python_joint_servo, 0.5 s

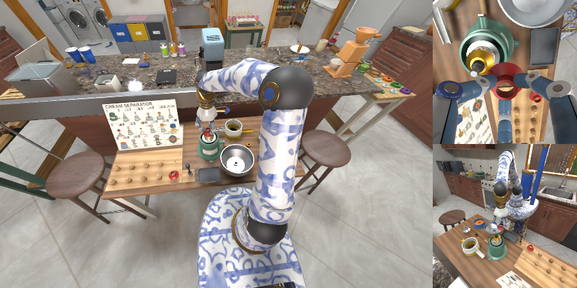R joints 12 27 37 98 -18 61 -115, 503 129 255, 0 0 -100, -83 56 0, 26, tips 0 -20 146, 19 10 146, -19 11 147. Torso joints 576. Base. Head -6 54. Camera 13 143 800, 58 -7 -81, -11 -99 0
arm.servo_j([0.212, 0.476, 0.650, 1.705, -0.319, 1.073, -2.003])
arm.gripper.move(0.026)
arm.move_thumb(0.000, -0.020, 0.146)
arm.move_index(0.019, 0.010, 0.146)
arm.move_middle(-0.019, 0.011, 0.147)
torso.move(0.576)
base.move(0.000, 0.000, 0.000)
head.move(-0.113, 0.943)

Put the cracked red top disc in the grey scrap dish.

arm.servo_j([0.184, 0.444, 0.630, 2.075, -0.379, 0.744, -1.898])
arm.gripper.move(0.011)
arm.move_thumb(0.000, -0.006, 0.140)
arm.move_index(0.003, 0.001, 0.138)
arm.move_middle(-0.002, 0.000, 0.138)
